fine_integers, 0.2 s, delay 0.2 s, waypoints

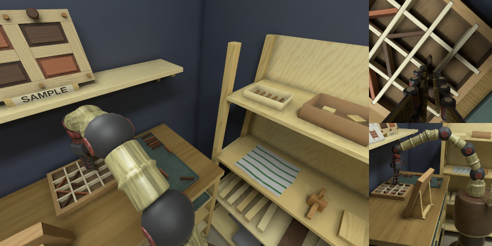R 718 -165 84, 7 3 -100, 35 -94 0, 7. Base. Camera 22 112 771, 38 -71 -59, -88 -48 1
71808,-16526,8417,-30713,-5610,-1172,713,0,0,0

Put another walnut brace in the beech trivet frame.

75389,-15413,7947,-30484,-6360,-1551,26,38,-62,-1
